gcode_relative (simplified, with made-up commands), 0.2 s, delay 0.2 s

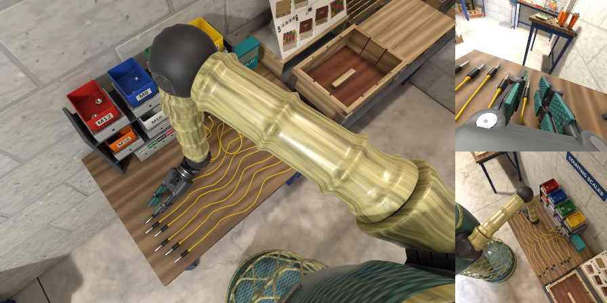R 632 72 64, 2 90 -43, 100 -3 -1, 24. Camera 306 33 984, 29 -28 -92, -72 -70 -2

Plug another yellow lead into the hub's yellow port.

G91 G1 X0.3 Y5.9 Z-8.5
